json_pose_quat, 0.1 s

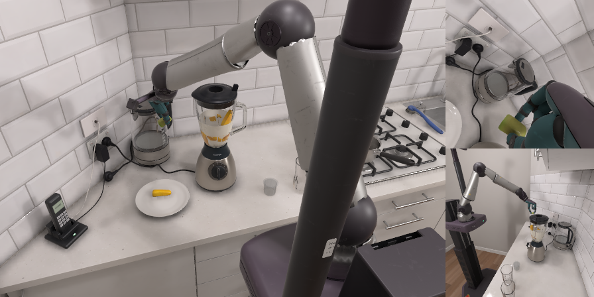R 627 249 1273, 17 -23 -96, 94 33 8, 9, tips 15 30 124, 15 63 125, 7 45 64, -10 42 57, -22 41 52. Camera -279 350 1805, 77 -25 -59, -30 -95 1
{"arm": {"position": [0.627, 0.249, 1.273], "rotation": [0.137, 0.578, 0.803, -0.047], "gripper": 0.009, "thumb": [0.015, 0.030, 0.124], "index": [0.015, 0.063, 0.125], "middle": [0.007, 0.045, 0.064], "ring": [-0.010, 0.042, 0.057], "little": [-0.022, 0.041, 0.052]}}

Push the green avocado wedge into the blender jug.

{"arm": {"position": [0.638, 0.224, 1.337], "rotation": [0.195, 0.530, 0.821, -0.081], "gripper": 0.000, "thumb": [0.016, 0.035, 0.123], "index": [0.016, 0.057, 0.124], "middle": [0.007, 0.044, 0.065], "ring": [-0.010, 0.042, 0.058], "little": [-0.021, 0.041, 0.053]}}
